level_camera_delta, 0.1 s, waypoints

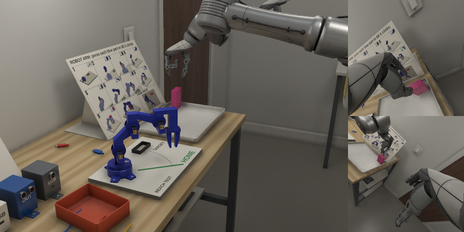R 399 245 1644, 0 100 0, -98 0 21, 104, tips 9 -10 133, 25 112 135, 6 113 135, -11 113 131. L 10 394 1475, 0 100 0, 96 0 -29, 24, tips 14 -23 134, 16 -79 135, 7 -47 80, -11 -43 71. Camera 545, 0 36 93, 100 0 0

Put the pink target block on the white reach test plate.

R500499498500501500500i500500500m500500500 L500513499500501501500t500500500i499500500m499500500r500500500
